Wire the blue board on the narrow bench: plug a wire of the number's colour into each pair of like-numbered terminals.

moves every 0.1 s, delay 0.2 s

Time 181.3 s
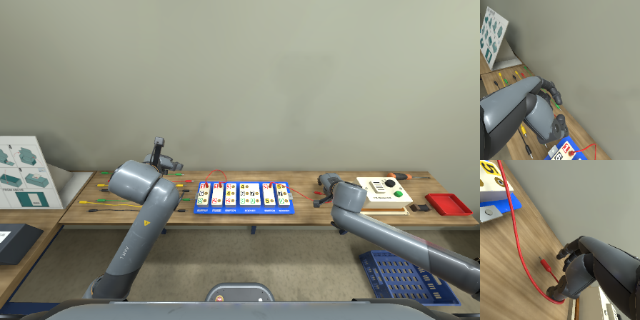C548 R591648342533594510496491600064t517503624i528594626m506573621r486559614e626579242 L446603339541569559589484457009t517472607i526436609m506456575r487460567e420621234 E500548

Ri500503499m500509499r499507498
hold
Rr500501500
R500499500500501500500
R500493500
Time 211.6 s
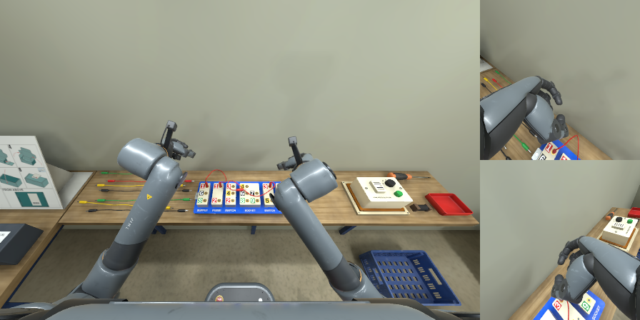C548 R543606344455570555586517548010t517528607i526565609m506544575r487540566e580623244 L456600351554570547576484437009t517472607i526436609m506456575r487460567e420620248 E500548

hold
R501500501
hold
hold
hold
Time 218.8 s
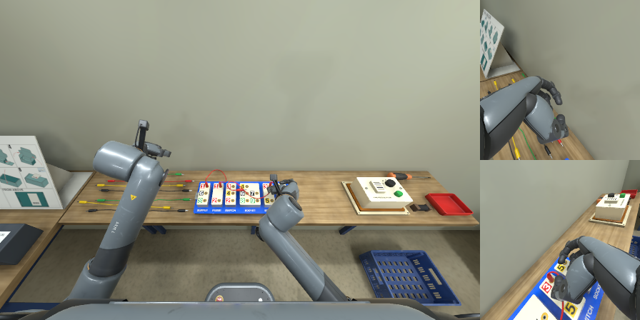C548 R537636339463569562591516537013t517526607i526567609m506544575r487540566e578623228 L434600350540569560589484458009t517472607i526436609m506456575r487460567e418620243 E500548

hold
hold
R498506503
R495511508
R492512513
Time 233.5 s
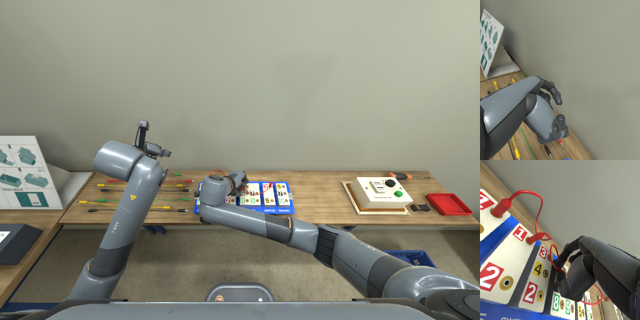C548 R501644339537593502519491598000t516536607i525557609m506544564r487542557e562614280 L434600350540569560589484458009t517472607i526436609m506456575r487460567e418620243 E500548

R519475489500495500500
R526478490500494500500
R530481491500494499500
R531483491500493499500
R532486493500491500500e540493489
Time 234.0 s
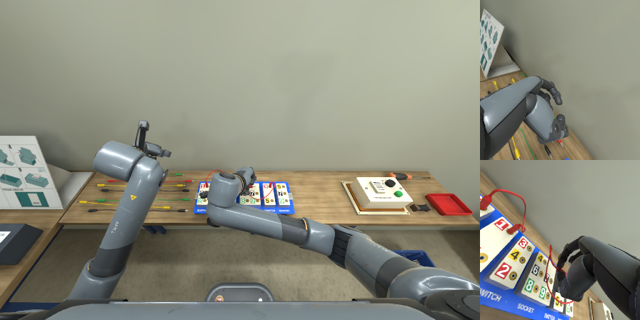C548 R510632335537593505511490599000t516536607i525557609m506545564r487542557e570613280 L434600350540569560589484458009t517472607i526436609m506456575r487460567e418620243 E500548

R534489495500488500500e545489486
R536494496499486500500e549485480
R537497498499485500500
R537499499500484499500
R537499499500483499500
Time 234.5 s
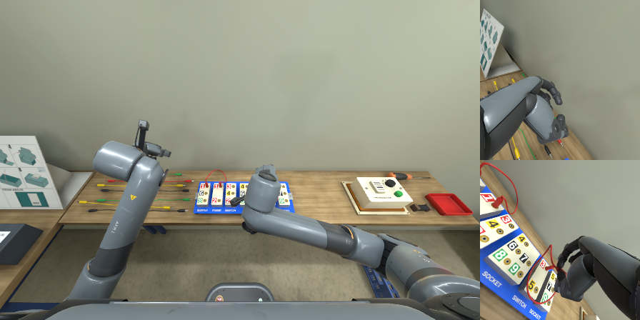C548 R528626332535593513490490599000t516536607i525557609m506545564r487542557e593608273 L434600350540569560589484458009t517472607i526436609m506456575r487460567e418620243 E500548

R537500499500482500500
R537500500500482500500
R537502501500481500500
R537504501500478500500
R532507502500475500500
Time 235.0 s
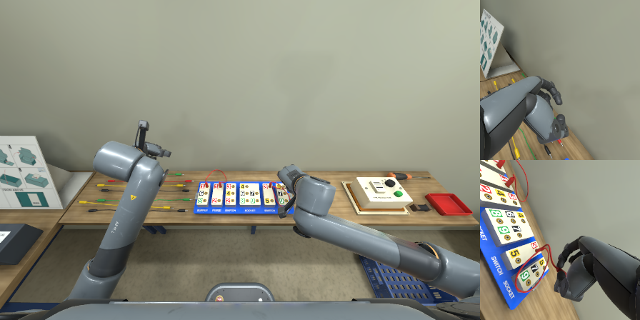C548 R548626333530592523458491590000t516536607i525557609m506545564r487542557e619591255 L434600350540569560589484458009t517472607i526436609m506456575r487460567e417620243 E500548

R526510504500474500500
R521512505499474500500
R519513505499473501500
R516511505500477501500
R512508504500483501500
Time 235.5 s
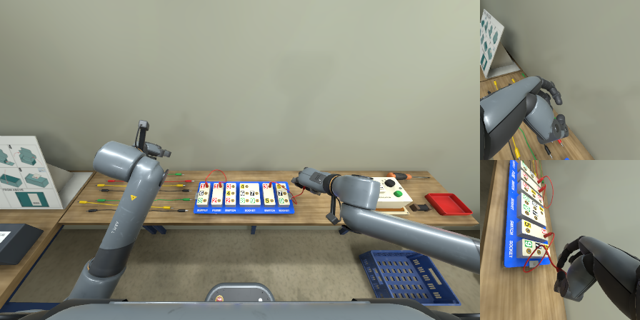C548 R562631335517593534422492562000t516536607i525557609m506545564r487542557e631559244 L434600350540569560589484458009t517472607i526436609m506456575r487460567e418620243 E500548

R510507504500486500500
R510506504500487500500
R510506504500489500500
R508505503500491500500
R507505501499492499500
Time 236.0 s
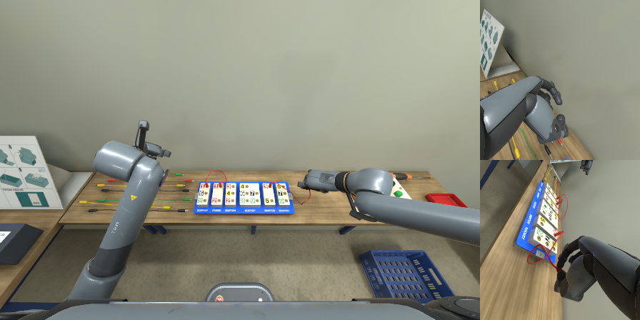C548 R568635338505593537407491536000t516536607i525557609m506545564r487542557e630545250 L434600350540569560589484458009t517472607i526436609m506456575r487460567e417620243 E500548

R506504500499492499500
R504504500499491500500
R504504501499491500500
R507506502499488500500
R512510504499482500500
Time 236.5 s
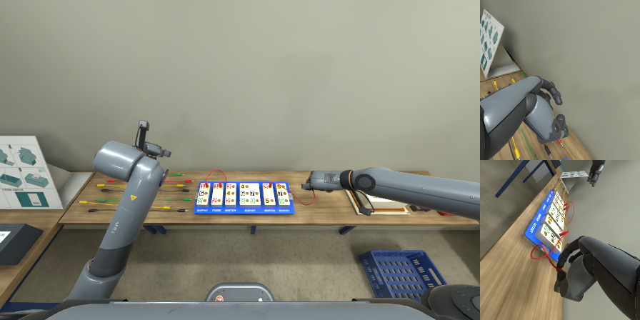C548 R571638338500593538403491521000t516536607i525557609m506545564r487542557e629541254 L434600350540569560589484458009t517472607i526436609m506456575r487460567e418620243 E500548

R514512506500476500500
R512513506500473501500
R508512506499473501500
R504512505499473500500
R502511506500473499500
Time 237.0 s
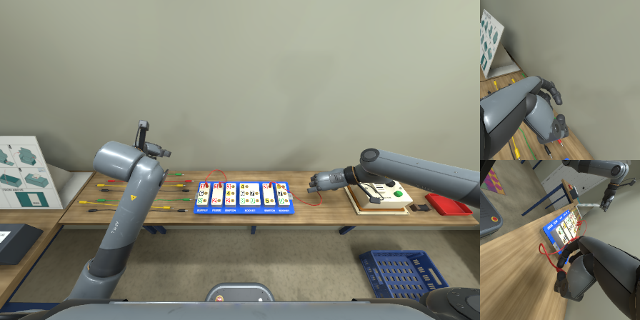C548 R576643341484593534402490483000t516536607i525557609m506545564r487542557e628551260 L434600350540569560589484458009t517472607i526436609m506456575r487460567e417620243 E500548

R501511506500474499500e487522529
R500511506499474499500e485519528
R500511506499474499500e482519531
R500512505499476499500
R500514504500482499500
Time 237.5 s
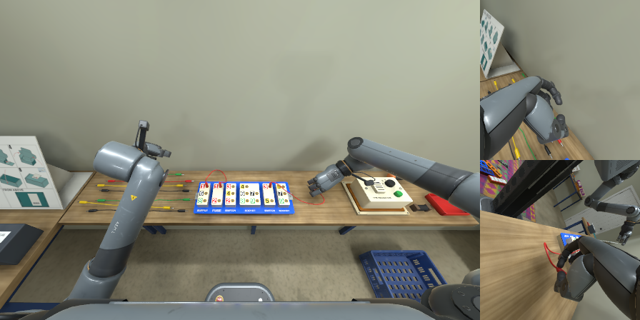C548 R577649344470593523422490438000t516536607i525557609m506545564r487542557e622564273 L434600350540569560589484458009t517472607i526436609m506456575r487460567e418620243 E500548

R500514501500489499500
R500508500500495500500
hold
hold
Rt502506497i499494497r500501499
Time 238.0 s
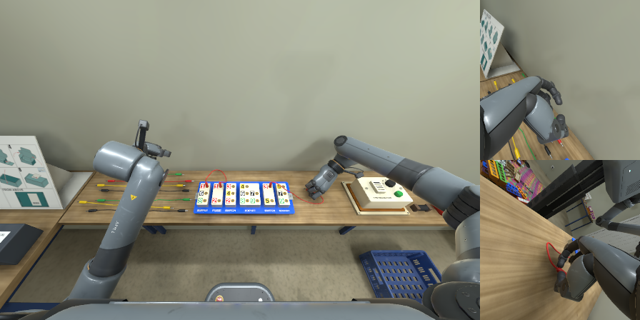C548 R577655345465593515439490421000t516536607i525557609m506545564r487542557e615571283 L434600350540569560589484458009t517472607i526436609m506456575r487460567e418620243 E500548

Rt501503499i500497499r500501500
Rt500499500i500501500r500499500
Rr500499501
Rt500498500i500502500
Rt500497500i500503500
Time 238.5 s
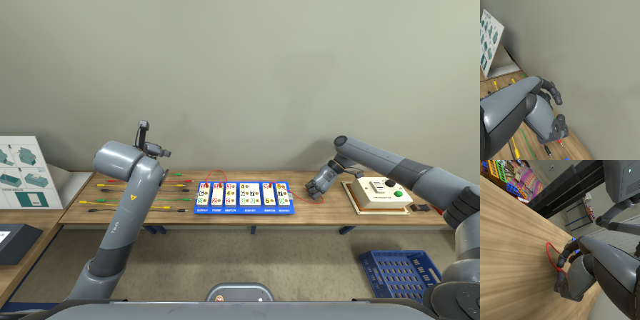C548 R577655345466593515439490421000t516535607i525557609m506545564r487542557e615571283 L434600350540569560589484458009t517472607i526436609m506456575r487460567e418620243 E500548

Rt500495500i500505500m500500501
Rt501495500i501505500m500499505r500499504
Rt501496500m500500506r500499505
Ri500502500m500500506r500499506
Rm500500506r500499505
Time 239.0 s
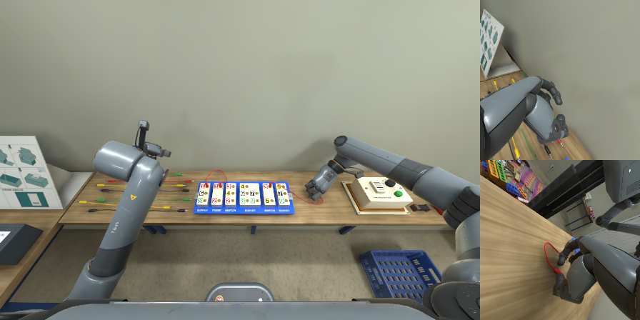C548 R577655345466593515439490421007t516530607i525563609m506544567r487541559e615571283 L434600350540569560589484458009t517472607i526436609m506456575r487460567e418620243 E500548

Rr500500504
Rm500500503
hold
Rm500500501r500500501
R500493500
R500485500
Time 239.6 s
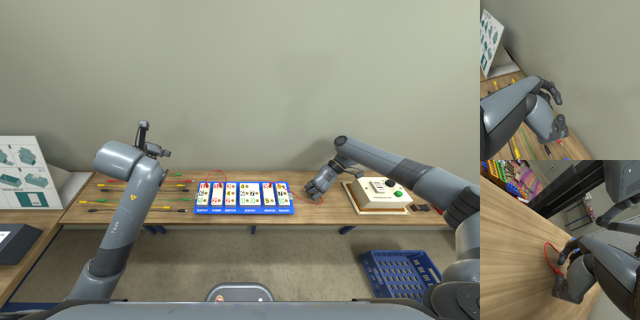C548 R577655345466593515439490421009t517528607i526564609m506544574r487541566e615571283 L434600350540569560589484458009t517472607i526436609m506456575r487460567e418620243 E500548

R501473499501499499500
R501463498501497498500
R505461497504492496500
R509465495507485493500e508475494
R513474493509480490500
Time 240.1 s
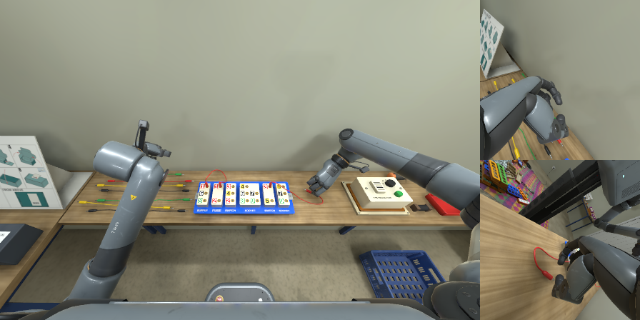C548 R577645345467593516440492420009t517528607i526564609m506544575r487540567e618565280 L434600350540569560589484458009t517472607i526436609m506456575r487460567e417620243 E500548

R514482493510479489500
R514487492510479489500
R514488492510479489500
R514488492510479489500
R514488492510479489500
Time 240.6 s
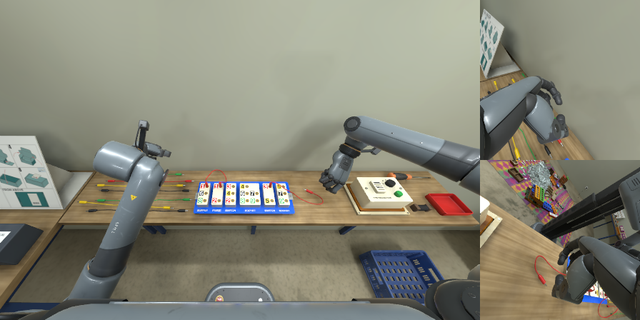C548 R584632342476595522471515406009t517528607i526564609m506544575r487540567e622555275 L434600350540569560589484458009t517472607i526436609m506456575r487460567e418620243 E500548

R514488492510479489500
R514488492510479489500
R514488493510479489500
R515488492510480489500
R515488492510480489500
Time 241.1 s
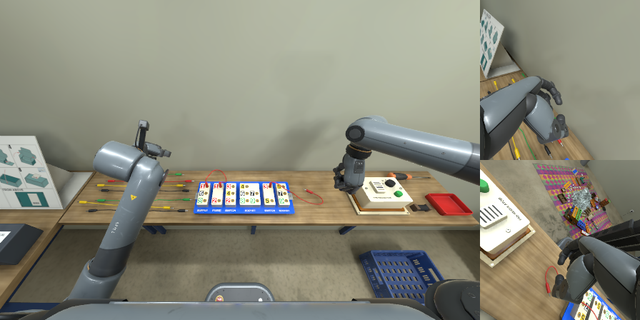C548 R592625338484593533514536408009t517528607i526564609m506544575r487540567e626547267 L434600350540569560589484458009t517472607i526436609m506456575r487460567e418620243 E500548

R515489492510479489500
R515488492510479489500
R515489492510480490500
R512491495507484492500
R507495497504491495500
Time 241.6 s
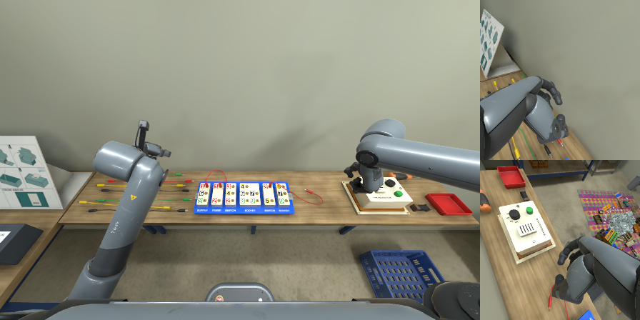C548 R600619334487588545554545429009t517528607i526564609m506544575r487540567e628537254 L434600350540569560589484458009t517472607i526436609m506456575r487460567e418620243 E500548

R503497498503496497500
R501499498502498498500
R500500499501499499500
hold
hold
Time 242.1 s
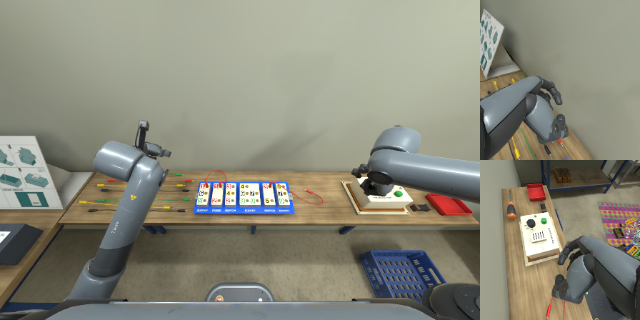C548 R604616333486585551570545444009t517528607i526564609m506544575r487540567e627531247 L434600350540569560589484458009t517472607i526436609m506456575r487460567e418620243 E500548

hold
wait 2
R500499500500499500500
hold
R500500499
hold
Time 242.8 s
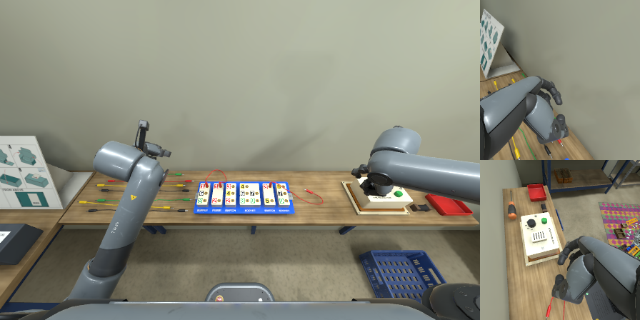C548 R604616333486585551570545445009t517528607i526564609m506544575r487540567e627531247 L434600350540569560589484458009t517472607i526436609m506456575r487460567e418620243 E500548

hold
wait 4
R500500500501500500500
hold
hold
hold
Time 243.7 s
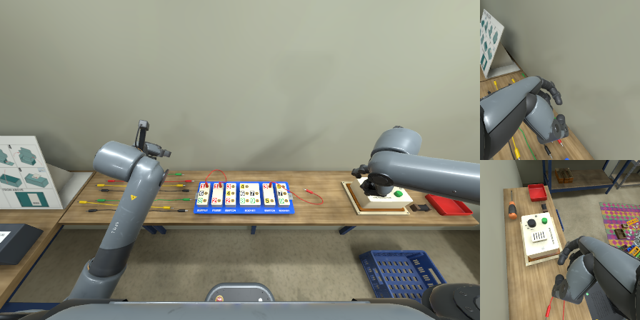C548 R604616333486585551570545445009t517528607i526564609m506544575r487540567e627530247 L434600350540569560589484458009t517472607i526436609m506456575r487460567e418620243 E500548

R508497498501500499500e495489496
R511495497502499498500e489475496
R504496498502495497500e483464503
R496497501502492497500e481462509
R492499502502491497500e482468510
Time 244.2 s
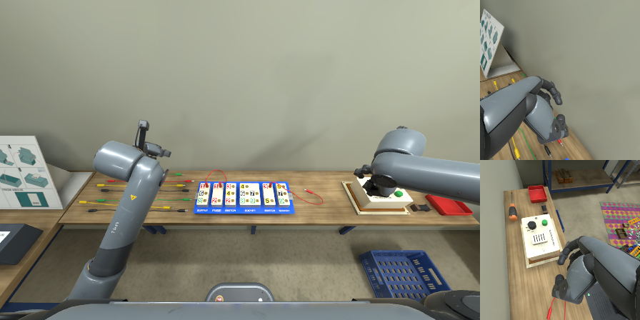C548 R606615332487584553570546445009t517528607i526564609m506544575r487540567e626528245 L434600350540569560589484458009t517472607i526436609m506456575r487460567e417620243 E500548

R496500500502493498500
R503498499502495498500
R505497498502496498500
R504498498502496498500
R503497498502496498500
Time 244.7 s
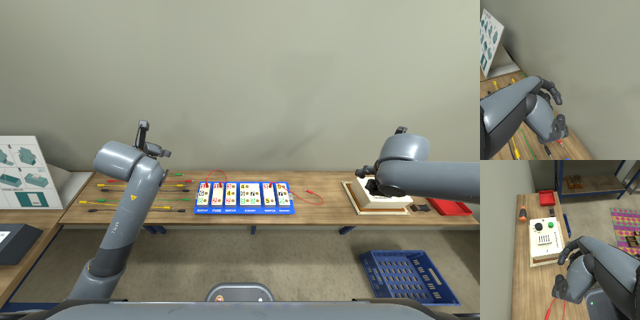C548 R606614332485583554578544455009t517528607i526564609m506544575r487540567e619514247 L434600350540569560589484458009t517472607i526436609m506456575r487460567e418620243 E500548

R503498498502496498500
R504497499502496498500
R504498499502496498500
R503498499502495498500
R503497498502495498500
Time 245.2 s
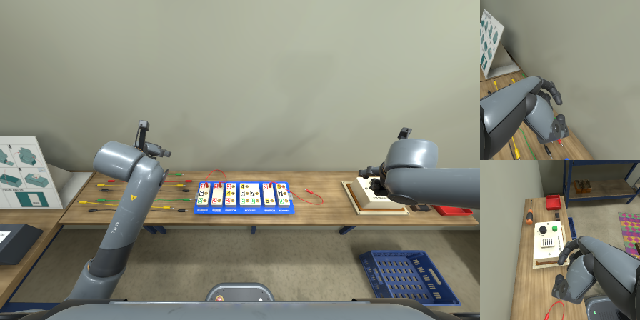C548 R608613331483581556582543463009t517528607i526564609m506544575r487540567e615508246 L434600350540569560589484458009t517472607i526436609m506456575r487460567e418620243 E500548

R504497498502495498500
R508494497505491495500
R513490495509484491500e479479492
R516488492510480489500e483483485
R515489490510479489500e496496476
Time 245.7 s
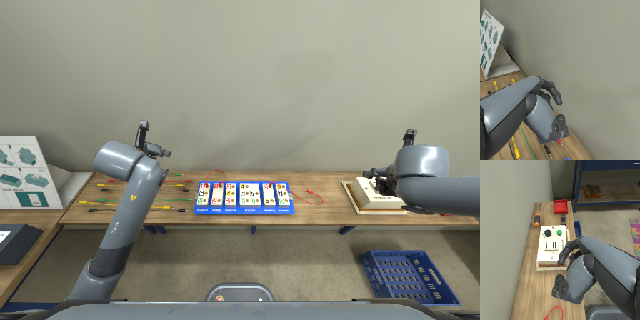C548 R611611331481579559588540475009t517528607i526564609m506544575r487540567e611503244 L434600350540569560589484458009t517472607i526436609m506456575r487460567e418620243 E500548

R515489491510479490500
R516490492509480490500
R513493493508483491500
R509496494506487494500
R505498497503492497500
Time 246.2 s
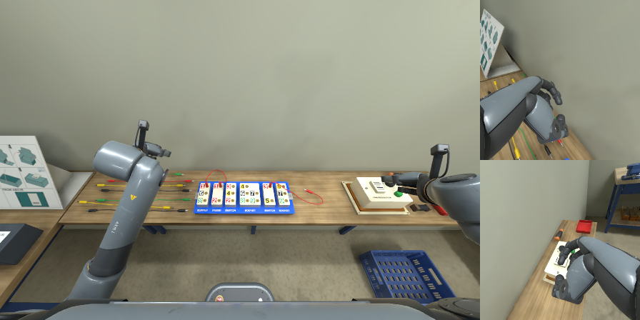C548 R619604327473571565596523515009t517528607i526564609m506544575r487540567e608501231 L434600350540569560589484458009t517472607i526436609m506456575r487460567e417620243 E500548

hold
R499499500500499499500
hold
R500500500
L506500499
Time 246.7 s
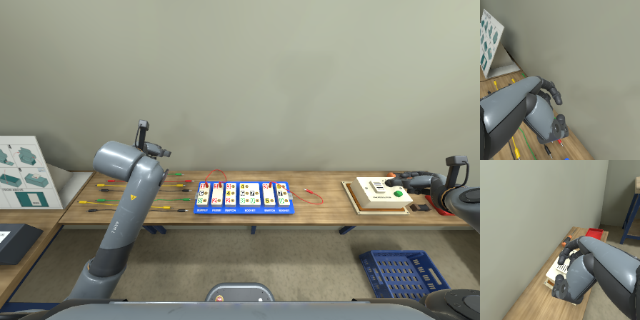C548 R621603326468569565594516529009t517528607i526564609m506544575r487540567e611505224 L434600350540569560589484458009t517472607i526436609m506456575r487460567e417620243 E500548

L514500498
L524500497
L533500496
L542500495e512502513
L549500494500499500500e514502517
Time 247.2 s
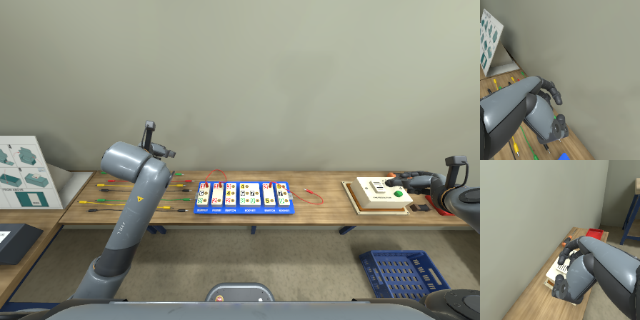C548 R621603326468569565594516529009t517528607i526564609m506544575r487540567e611505224 L440600349540569560589484458009t517472607i526436609m506456575r487460567e419620244 E500548

L547500494
L542500495
L532501496
L522500497
L511500498
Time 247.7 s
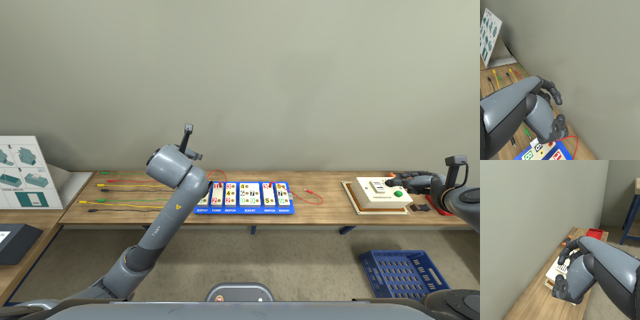C548 R621603326468569565594516529009t517528607i526564609m506544575r487540567e611505224 L463600347539569561590484459009t517472607i526436609m506456575r487460567e427622252 E500548

L504500500
hold
hold
hold
B500500494
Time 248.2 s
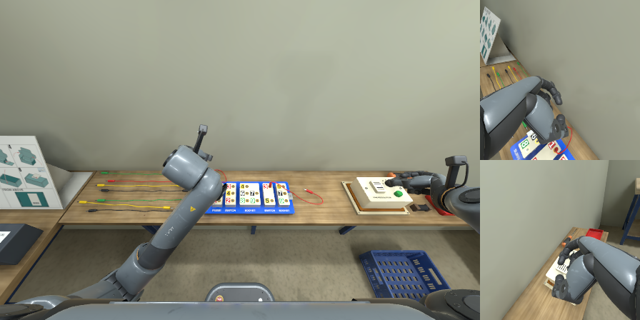C548 R621603326468569565594516529009t517528607i526564609m506544575r487540567e611505224 L469600346540569560590484459009t517472607i526436609m506456575r487460567e431622254 E500548

B500500484
B500500469
R501500498 L502500499 B500500455
R502500498 B500500443
B500500435
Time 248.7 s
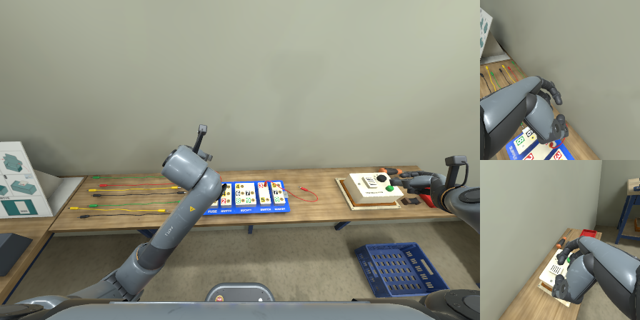C548 R621603326469569565594516529009t517528607i526564609m506544575r487540567e611505226 L469600346540569560590484459009t517472607i526436609m506456575r487460567e430622253 E500548

R501500499 L501499500 B500500429
R500500499500501500500 B500500425
B500500423
B500500424
B500500427
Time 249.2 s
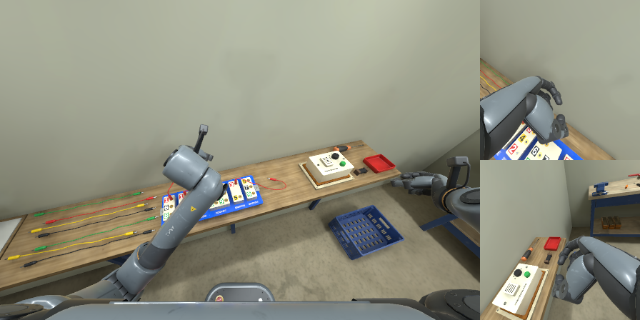C548 R622603325469569565595516528009t517528607i526564609m506544575r487540567e610505227 L470600346540569560590484459009t517472607i526436609m506456575r487460567e430622252 E500548

B500500433
B500500443
B500500454
R498499501 B500500466
L498500500 B500500479
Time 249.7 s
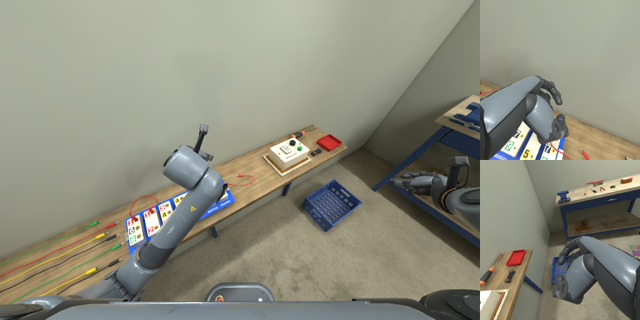C548 R622603325469569565595516528009t517528607i526564609m506544575r487540567e610505226 L469600346540569560590484459009t517472607i526436609m506456575r487460567e430622253 E500548

R499500501500499500500
R499500501 L498500500
R499500501
hold
hold
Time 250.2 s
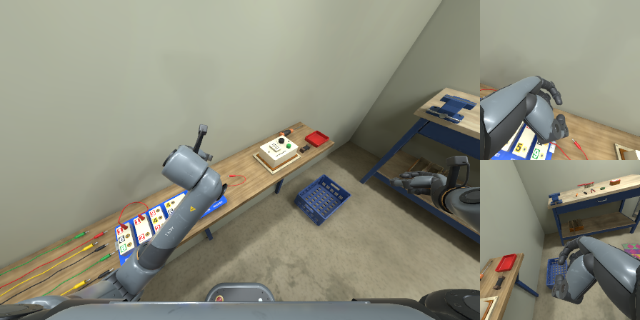C548 R621603326468569565594516529009t517528607i526564609m506544575r487540567e611505224 L469600346540569560590484459009t517472607i526436609m506456575r487460567e431622254 E500548

hold
hold
R499500501
R498500502501501502500
R497500504502503504500
R495499506504504506500
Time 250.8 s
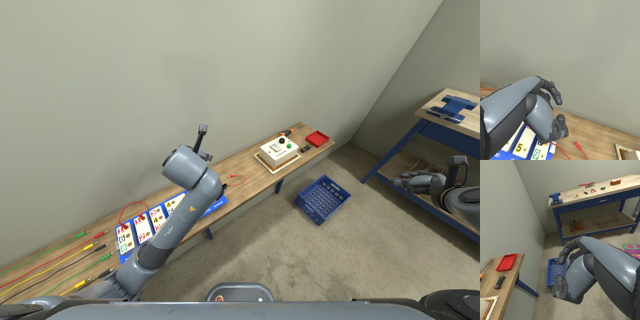C548 R621603326468569565594516529009t517528607i526564609m506544575r487540567e611505225 L469600346540569560590484459009t517472607i526436609m506456575r487460567e431622254 E500548

R493500509505505508500e504502506
R491500511505507511500e505502509
R490500512506508513500e506504508
R489499513507509515500e507506508
R488499514508511516500e508507510
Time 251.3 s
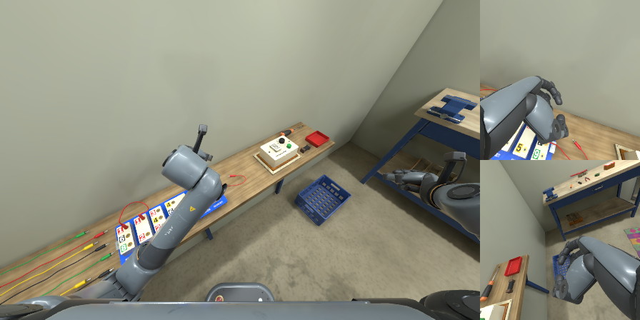C548 R617603331465559573593529521009t517528607i526564609m506544575r487540567e613507227 L469600346540569560590484459009t517472607i526436609m506456575r487460567e431622254 E500548

R486499515509512519500e509509511
R485500516509513521500e509510511
R485500516510515523500e509511512
R484500516510516526500e510513512
R483500515510517529500e510514512
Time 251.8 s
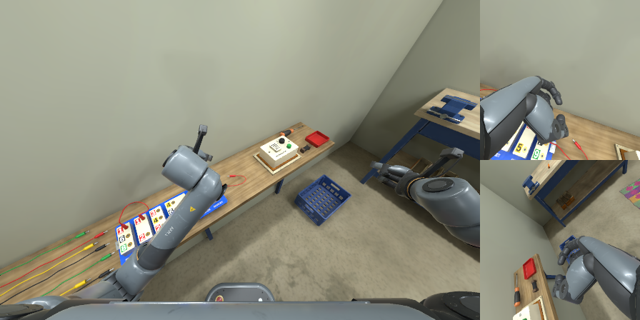C548 R610602339467535588582557508009t517528607i526564609m506544575r487540567e617511232 L469600346540569560590484459009t517472607i526436609m506456575r487460567e431622254 E500548

R483501515510519531500e510516513
R483502514510520532500e511518513
R483502512510521534500e510519512
R483502511510522536500e510519512
R483503509510523538500e509521512
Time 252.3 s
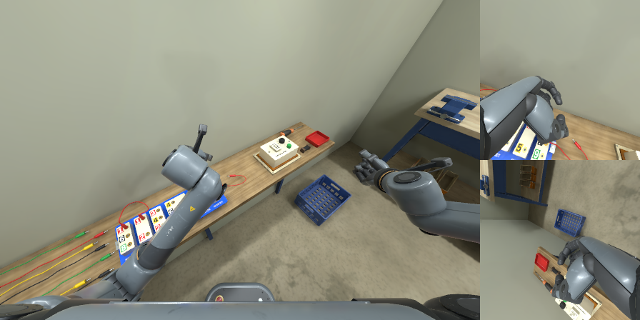C548 R602601347490505599540592500009t517528607i526564609m506544575r487540567e622519239 L469599346540569560590484459009t517472607i526436609m506456575r487460567e431622254 E500548

R483504507510524540500
R483506506509524542500
R482506505508525543500
R482506503508526544500
R482506502508527545500e506527505
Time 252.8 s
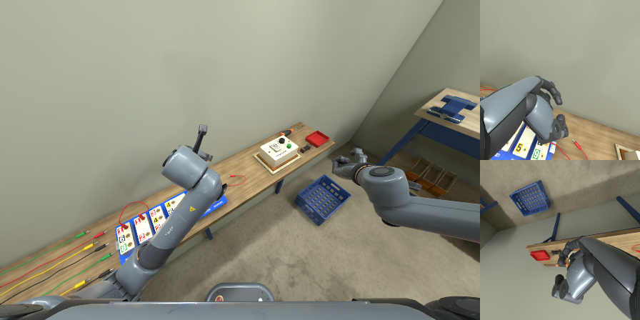C548 R595603351534498594469594513009t517528607i526564609m506544575r487540567e627531245 L469600346540569560590484459009t517472607i526436609m506456575r487460567e431622254 E500548

R482506501507527545500e505530503
R483506500506528545500
R482503500506528546500
R482503500506528546500
R483501500506529545500
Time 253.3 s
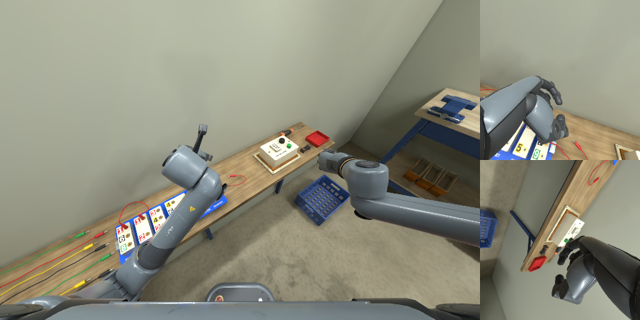C548 R586607351566534567426543551009t517528607i526564609m506544575r487540567e630545248 L469599346540569560590484459009t517472607i526436609m506456575r487460567e431622254 E500548

R485500500505529544500
R487498500505529543500
R489496500505529542500e498528495
R491495501505529542500e497526494
R493494501505528540500e496523494
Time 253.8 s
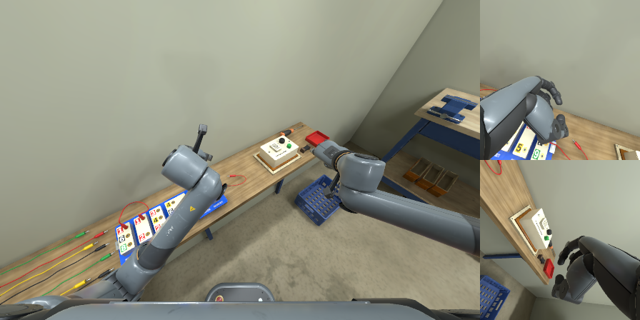C548 R577609350547579539455483588009t517528607i526564609m506544575r487540567e630560247 L469599346540569560590484459009t517472607i526436609m506456575r487460567e431622254 E500548

R496493502504527537500e496522494
R499493502504526536500e495522493
R502493501504526534500e495521491
R504493501504526532500e494519493
R506493501503524529500e494517494
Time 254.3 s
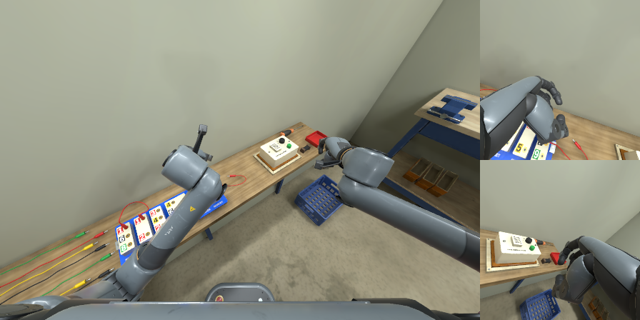C548 R574606350499595532523469592009t517528607i526564609m506544575r487540567e628573244 L469600346540569560590484459009t517472607i526436609m506456575r487460567e431622254 E500548

R507494500503522527500e494516493
R508494500503521525500e494514493
R509495500503520522500e495512494
R510496499502518520500e495511494
R509497499502516517500e496510494
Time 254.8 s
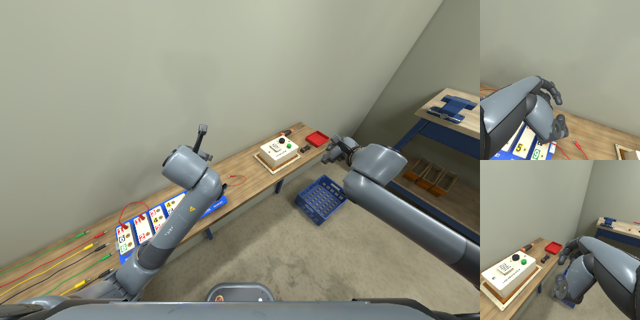C548 R576602351468584544570490570009t517528607i526564609m506544575r487540567e625582239 L469600346540569560590484459009t517472607i526436609m506456575r487460567e431622254 E500548

R508497499502514514500e496508495
R507498499502511512500e496507496
R506499499501509510500e497506496
R505499499501507507500e498504498
R503499499500505504500e499502499
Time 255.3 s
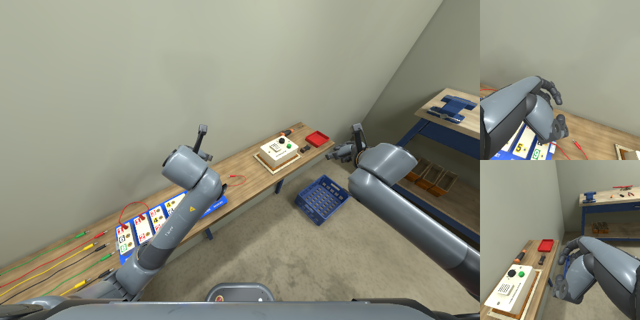C548 R580600351458572556586511550009t517528607i526564609m506544575r487540567e623587236 L469600346540569560590484459009t517472607i526436609m506456575r487460567e431622254 E500548

R501499499500502502500
R500499500
hold
hold
L501499502499502503500
L503498503497504507500
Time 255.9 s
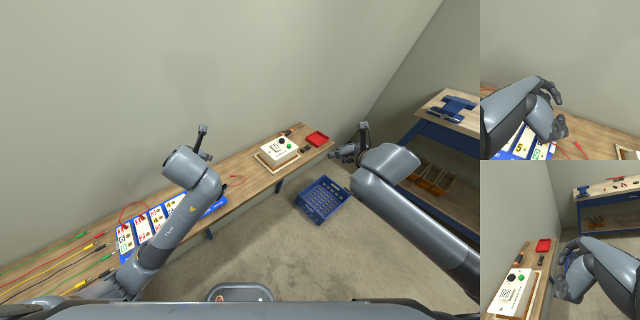C548 R582600351458569558588516545009t517528607i526564609m506544575r487540567e622588235 L469600346540569560590484459009t517472607i526436609m506456575r487460567e431622254 E500548

L505498505495507510500
L507498508493509513500
L509497509492511517500
L510497510491512519500
L510497510490513519500
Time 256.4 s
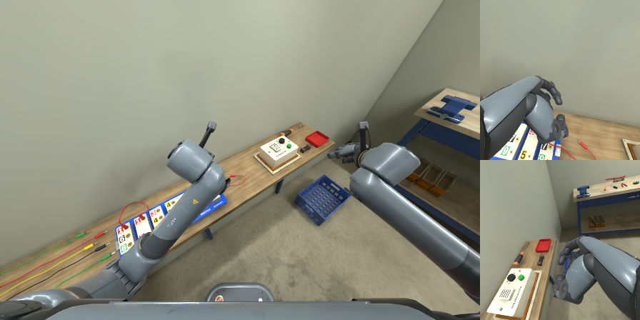C548 R582600351458570558588516545009t517528607i526564609m506544575r487540567e622588236 L471599348535578552587493452009t517472607i526436609m506456575r487460567e430620261 E500548

L510496510490513519500
L511496510491513519500e512488525
L511497510491513519500e529498514
L511498509491513519500e538502507
L512499509491513520500e534499507
